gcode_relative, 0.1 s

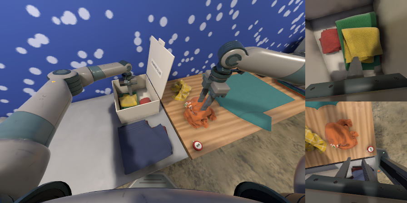R 474 -260 278, 0 0 -100, -100 0 0, 44. L 751 184 75, 0 0 -100, -25 97 0, 0. Base. Head 0 49. Camera 135 -1 690, 66 0 -75, 0 -100 0

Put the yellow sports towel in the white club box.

T2 G91 G1 X1.2 Y-2.5 Z-0.8
